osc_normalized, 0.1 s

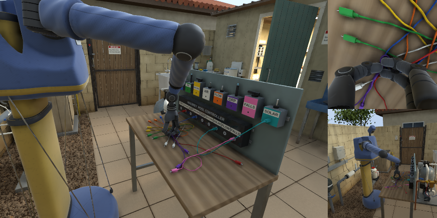R 652 -163 23, 0 0 -100, 88 47 0, 0, tips 0 -11 158, 15 6 160, -15 4 159. Base. Camera 278 -1074 550, 31 89 -33, 94 -33 2

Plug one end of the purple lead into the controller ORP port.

[0.000, 0.000, 0.000, 0.000, 0.000, 0.000, 0.72, 0.000, -0.044, 0.007, 0.000, 0.046, 0.004, 0.000, 0.049, 0.004, 0.000, 0.000, 0.000]
